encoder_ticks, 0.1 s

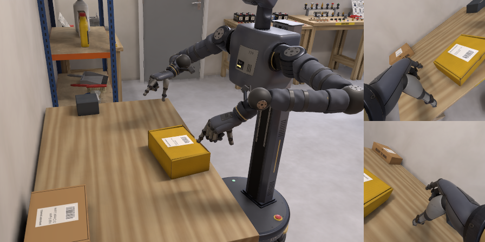R joints 33 52 -46 137 10 -73 64, 504 -165 188, 43 11 -90, 90 5 44, 65, tips 15 -8 124, 15 101 125, 6 43 74, -10 40 66, -21 39 59. L joints 62 78 -63 109 93 -49 3, 514 314 196, 0 -19 -98, -89 44 -8, 71, tips 15 12 123, 15 -104 124, 6 -43 74, -10 -40 66, -22 -39 59. Torso joints 682. Base. Camera 1164 1114 778, -48 -76 -45, -85 52 4
2424,2642,1520,3607,2161,1216,2780,65,15,-8,124,15,101,125,6,43,74,-10,40,66,-21,39,59,2755,2941,1329,3289,3103,1490,2080,71,15,12,123,15,-104,124,6,-43,74,-10,-40,66,-22,-39,59,682,0,0,2048

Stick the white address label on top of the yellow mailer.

done
